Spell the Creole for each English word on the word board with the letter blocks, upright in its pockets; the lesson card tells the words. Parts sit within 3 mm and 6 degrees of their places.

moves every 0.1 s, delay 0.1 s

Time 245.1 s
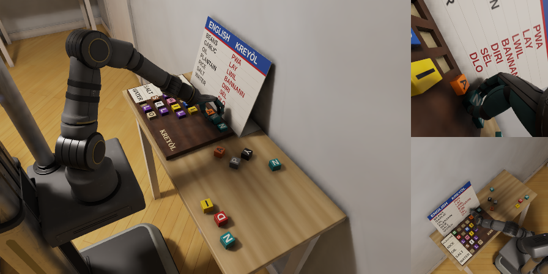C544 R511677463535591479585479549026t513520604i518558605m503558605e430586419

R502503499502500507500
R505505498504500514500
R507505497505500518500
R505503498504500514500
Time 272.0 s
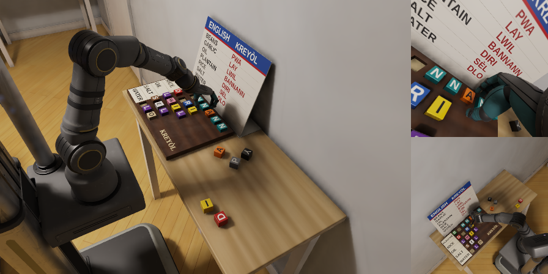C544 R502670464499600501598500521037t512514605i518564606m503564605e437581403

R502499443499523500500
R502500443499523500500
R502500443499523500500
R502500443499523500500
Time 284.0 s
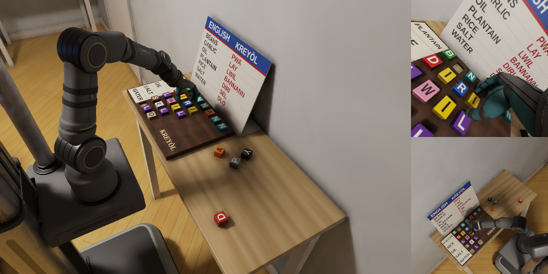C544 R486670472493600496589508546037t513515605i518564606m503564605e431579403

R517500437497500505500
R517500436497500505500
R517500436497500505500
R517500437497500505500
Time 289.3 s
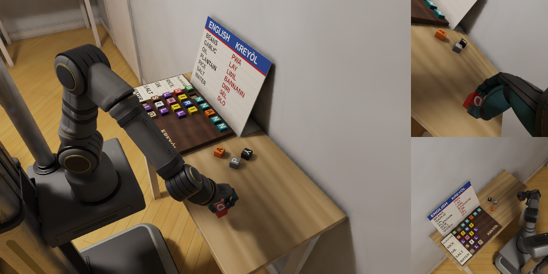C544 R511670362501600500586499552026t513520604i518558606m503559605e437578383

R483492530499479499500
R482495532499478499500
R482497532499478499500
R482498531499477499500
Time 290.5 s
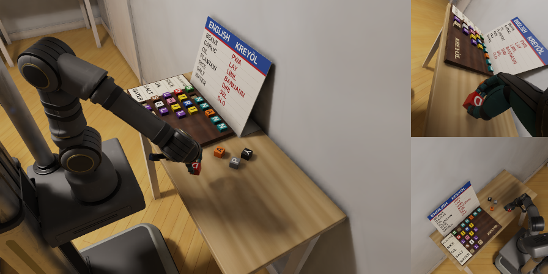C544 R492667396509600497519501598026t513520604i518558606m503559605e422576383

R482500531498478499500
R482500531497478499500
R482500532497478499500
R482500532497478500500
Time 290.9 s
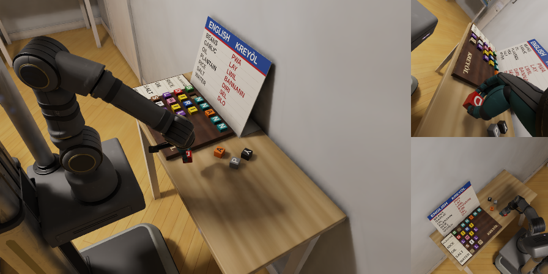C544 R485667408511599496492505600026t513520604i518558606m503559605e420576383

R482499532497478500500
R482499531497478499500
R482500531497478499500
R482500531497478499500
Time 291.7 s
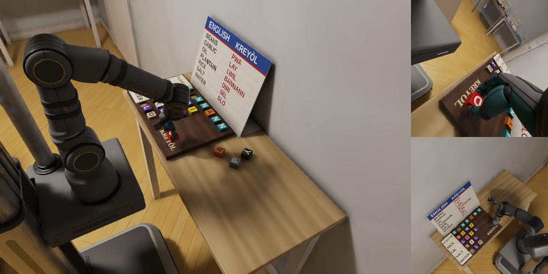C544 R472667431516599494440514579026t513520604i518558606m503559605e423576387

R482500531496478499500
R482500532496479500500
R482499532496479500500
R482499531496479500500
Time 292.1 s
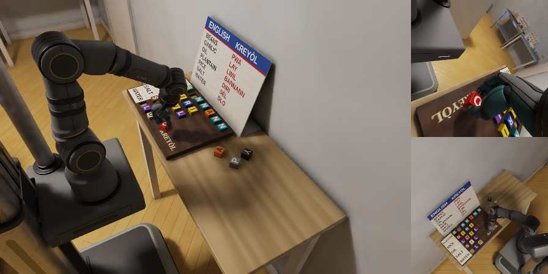C544 R465667443518598493421519558026t513520604i518558606m503559605e427577393

R482500531496478500500
R482500531495478500500
R482500531495479500500
R482500531495479499500
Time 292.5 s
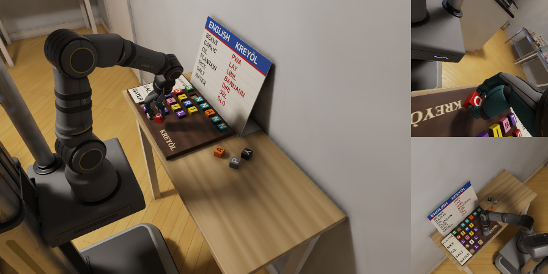C544 R459667454520598492408522533026t513520604i518558606m503559605e431578400

R482500531495479499500
R482500531495478500500
R482500531495479500500
R482500531495479500500
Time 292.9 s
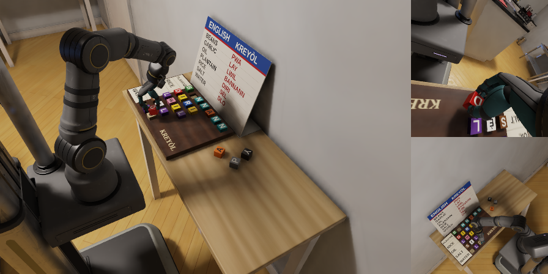C544 R452667466523597492403524506026t513520604i518558606m503559605e435583410

R482500531495479500500
R482500531494479500500
R482502531494479500500e499523536
R482504531494479500500
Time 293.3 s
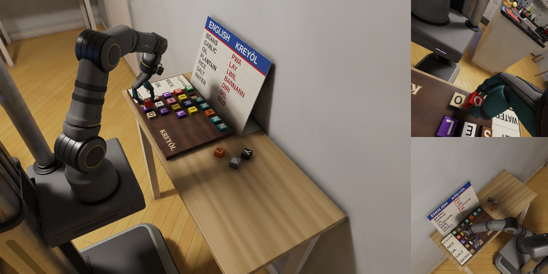C544 R445667478525596491405523478026t513520604i518558606m503559605e437590423

R483507529495481500500
R484510527496485500500
R489514518498491500500
R495516509499496500500
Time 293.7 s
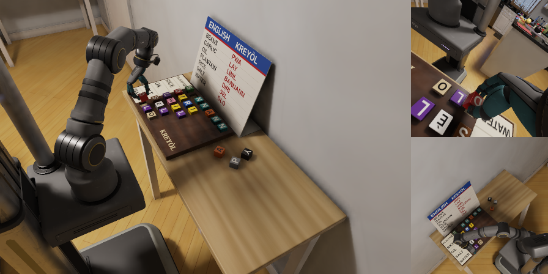C544 R439670488527596490413520456026t513520604i518558606m503559605e436600434

R499512502
hold
hold
R501500499
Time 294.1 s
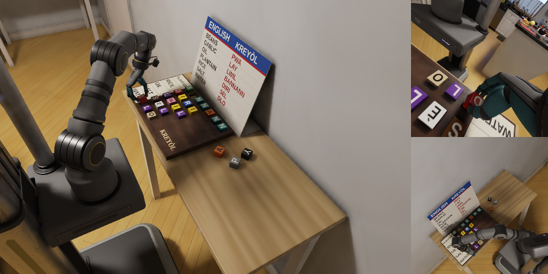C544 R438674490528596490414520454026t513520604i518558606m503559605e436602435

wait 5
R501499499
hold
hold
R500503498
R499507498500501499500
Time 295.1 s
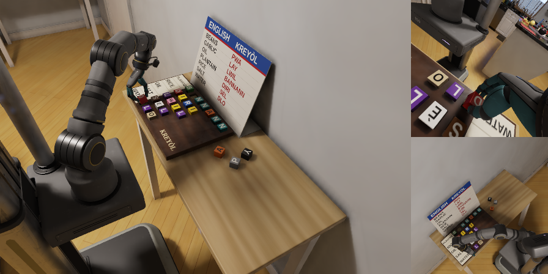C544 R439675490528596490413520454026t513520604i518558606m503559605e436601435

R499507498
R499505499
R498502500
R498501500500500501500
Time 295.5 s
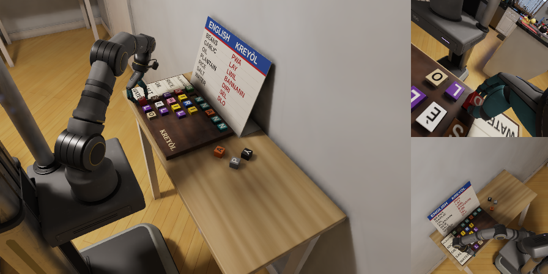C544 R438677489528595490413521455026t513520604i518558606m503559605e436602436

R499501500501500504500
R502503499502500507500
R505505498504500513500
R507505497505500517500
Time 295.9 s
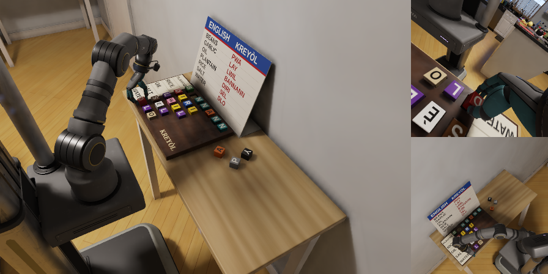C544 R438678489521598492412515455026t513519604i518557606m503558605e438602435

R506504498504500514500
hold
hold
hold
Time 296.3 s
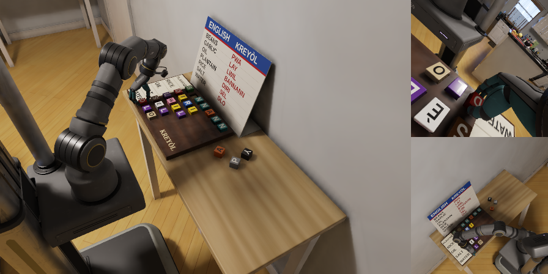C544 R439679489509600496411506456026t512519604i518557606m503558605e442603434

R503501498501500505500t501509498i500494498
R504502498503500509500t500503500i500498500m500499500
R504502498t500499500i500501500m500501500
R502501499501500504500t500499500i500501500m500501500
Rt500498500i500502500m500502500
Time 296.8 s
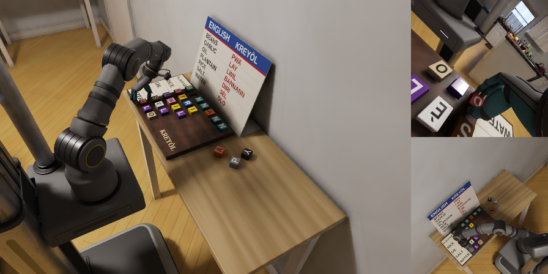C544 R440680489501600498410500456028t512518605i518558606m503559605e444604434

Rt500498500i500502500m500503500
Rt500497500i500503500m500504500
R501499500t500498500i500505500
R501494500
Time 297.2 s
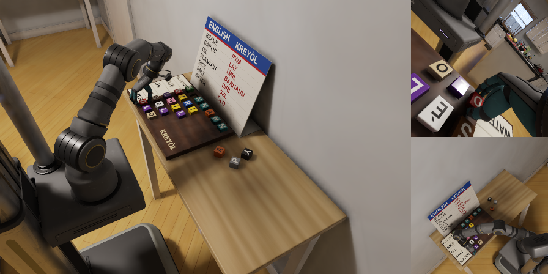C544 R439680489500600498410499456034t512515604i518561606m503563605e444604434

R502489499i500502500
R505481496501501500500
R510478491500503500500
R520479482500507500500
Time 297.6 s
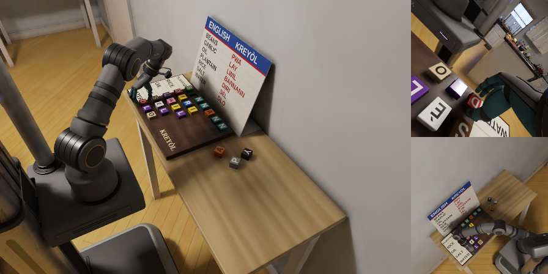C544 R440676489500600498410500456036t512515604i518564606m503564605e444602432

R531485473500511500500
R541490465501514500500
R545494461500516500500
R547497459500516500500e507485474
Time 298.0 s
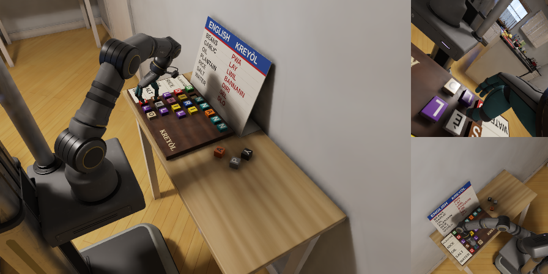C544 R450671480500600499406500467037t512515604i518564606m503564605e447596425

R547499459500516500500
R548499459500516500500
R548499459500516500500
R548499459500516500500
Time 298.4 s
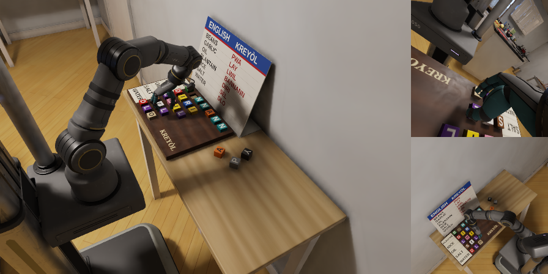C544 R469670464500600499401500490037t512515604i518564606m503564605e451591413

R547500459500516500500
R547500459500516500500
R548500459500516500500
R548500459500516500500
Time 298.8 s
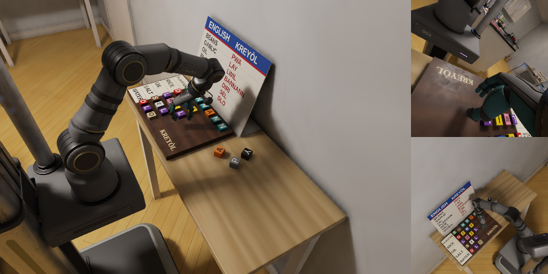C544 R486670449500600500401500510037t512515604i518564606m503564605e456591407

R548500459500516500500
R547503459500516500500
R545506461500516499500
R540511465500516499500e519516491
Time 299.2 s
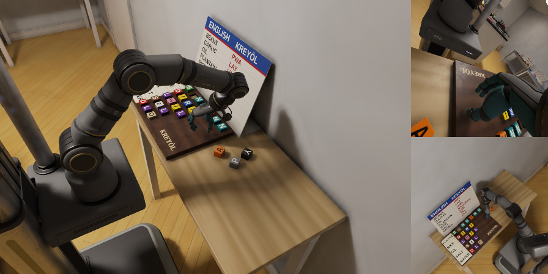C544 R503670434499600500405499530037t512515604i518564606m503564605e463595401

R533516472500516499500
R522518481500513500500
R512517489500510500500
R505511496
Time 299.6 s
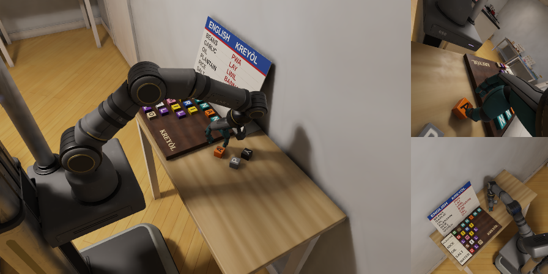C544 R514676424499600500412499547037t512515604i518564606m503564605e468601399

R501506499
R500502500
hold
hold
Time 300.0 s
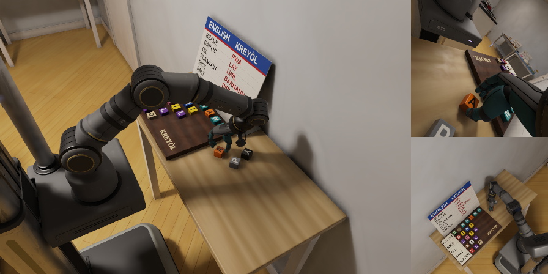C544 R515679423500600500414500550037t512515604i518564606m503564605e469601399

hold
hold
hold
R499500500
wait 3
R500507501t501503500i500496499m500498500
R500514501t501505500i500494499m500495500
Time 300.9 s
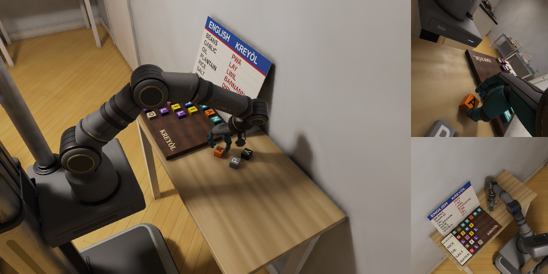C544 R514679423500600500413500550036t512515604i518564606m503564605e469601399

R500514501t500505500i500494500
Rt500505500i500496500m500495500
Rt500499500i500501500m500495500
Rt500502500i500499500m501500500
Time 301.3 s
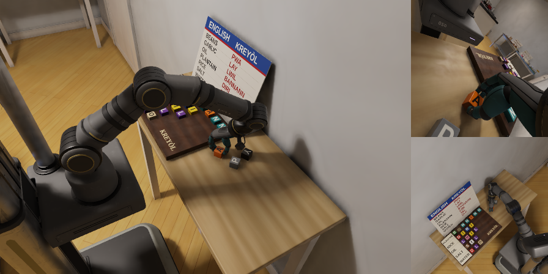C544 R514683424500600500413500550028t513519605i518559605m503559605e470602399

R500498500t501507498i500496499m500500499
R500495500t501512497i499493498m500499499
R500487500m500497499
R500480500i500493499m500496499
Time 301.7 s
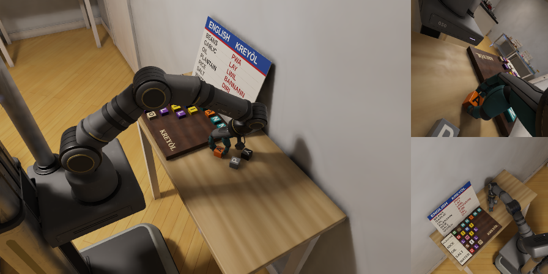C544 R514682424500600500413500550026t513520604i518558605m503559605e469602399

R500476499
R500477499
R500484500
hold
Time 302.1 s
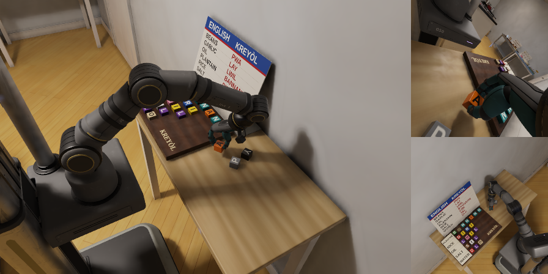C544 R514674424500600500413500550026t513520604i518558605m503559605e467599398

hold
hold
R500492500499503498500
R499483502498508497500
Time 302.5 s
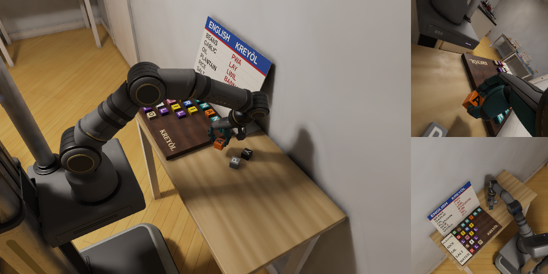C544 R514673424500600500414500550026t513520604i518558605m503559605e467599398

R497474507497514494500
R495472513497518493500
R493473520496521493500
R492477524496521493500
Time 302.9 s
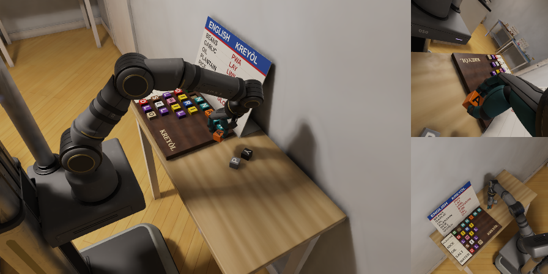C544 R513663428508600495426509567026t513520604i518558605m503559605e458590398

R491482529496521493500
R490486531497521493500
R489490533497522494500
R489493533497522495500
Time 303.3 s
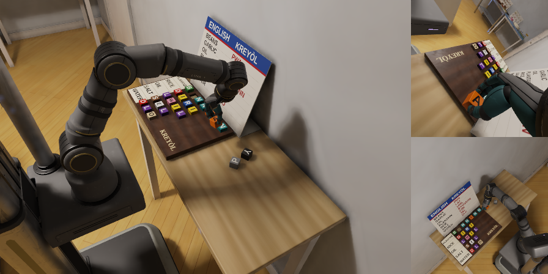C544 R510657439514598487448519584026t513520604i518558605m503559605e449585399

R490496533498522495500
R490497533498521495500
R490499533499522495500
R490499534499522496500
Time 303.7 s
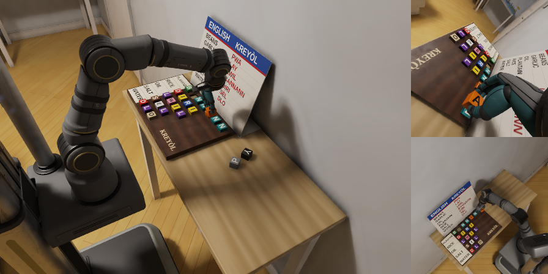C544 R506656451515597479475524594026t513520604i518558605m503559605e443582401

R490499534501522496500
R490499533501522496500
R490500533502522496500
R490500533503522496500
